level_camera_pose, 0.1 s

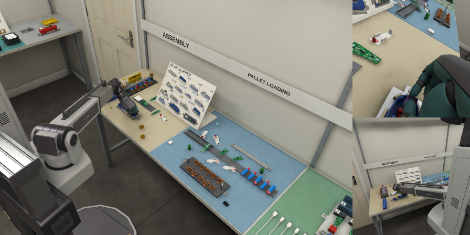R -285 1212 1487, 17 98 13, 67 -1 -75, 0, tips 18 36 104, 19 59 104, 6 35 82, -8 30 73, -18 31 66. Base. Camera 2065, -1 65 76, 100 1 0
R429803622517598513567499425000t500500500i500500500m500500500r500500500l500500500 B500500500

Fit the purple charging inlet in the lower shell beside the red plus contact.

R429804622517598513567499425000t500501499i500497499l501500501
